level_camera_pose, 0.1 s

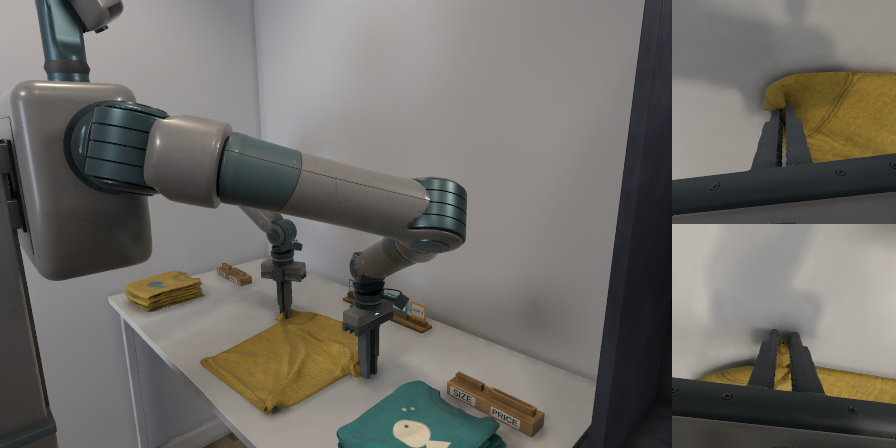R 66 567 922, 0 100 0, -70 0 -72, 16. L -167 561 1233, 0 100 0, 95 0 -31, 6. Base. Camera 582, 0 22 98, 100 2 0
R516642481500600500430500428016 L458640558500600500595500469006 B500500500

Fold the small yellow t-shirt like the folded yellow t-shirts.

R516643480500600499430499428016 L457640559500600500595500469007
